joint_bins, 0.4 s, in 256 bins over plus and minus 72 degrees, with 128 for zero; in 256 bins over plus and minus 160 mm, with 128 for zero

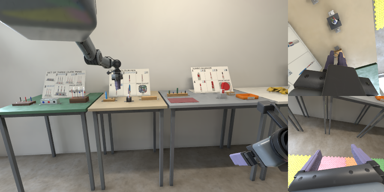R joints 66 70 -120 97 3 16 -147, 444 -307 83, 42 64 -65, 91 -30 30, 94. L joints 29 43 45 38 -66 -85 -53, 393 726 120, 0 0 -100, -86 -51 0, 16. Torso joints 529. Base. Camera 12 -477 340, 46 86 -24, 88 -47 -2

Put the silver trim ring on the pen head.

128 128 128 128 128 128 128 255 139 117 129 136 118 111 142 26 128 128 128 128
